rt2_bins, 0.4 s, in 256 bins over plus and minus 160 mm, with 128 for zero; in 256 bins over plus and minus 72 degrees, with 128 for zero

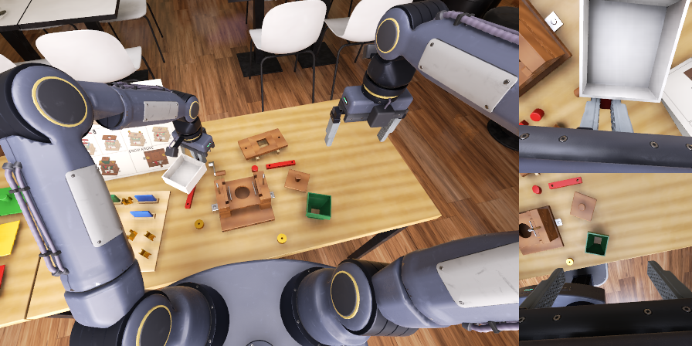R 364 -256 333, 0 0 -100, 0 -100 0, 110. L 514 132 101, 0 -1 -100, 55 83 0, 13. Base. Camera 42 -8 733, 53 -6 -84, -11 -99 0

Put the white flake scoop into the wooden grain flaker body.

0 128 128 128 128 128 128 0 128 128 128 128 128 128 254 91 121 141
